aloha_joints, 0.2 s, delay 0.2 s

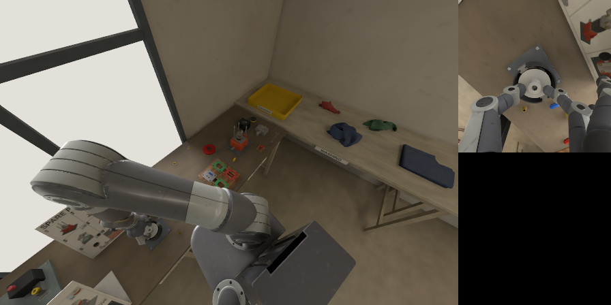R joints -51 48 -2 113 -1 22 63, 376 363 903, 0 0 -100, 92 -40 0, 33, tips 0 -29 176, 30 118 162, 0 27 178, -30 119 162. Torso joints 924. Base. Camera 0 114 1785, 48 -35 -80, -59 -81 0
[-0.883, 0.840, -0.035, 1.968, -0.017, 0.388, 1.099, 0.21, 0.000, -0.029, 0.176, 0.030, 0.118, 0.162, 0.000, 0.027, 0.178, -0.030, 0.119, 0.162, 0.924, 0.000, 0.000, 0.000]

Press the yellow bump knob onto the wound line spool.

[-0.887, 0.756, -0.039, 1.993, -0.043, 0.455, 1.089, 0.22, 0.000, -0.029, 0.176, 0.030, 0.125, 0.157, 0.000, 0.027, 0.178, -0.030, 0.124, 0.158, 0.925, 0.000, 0.000, 0.000]
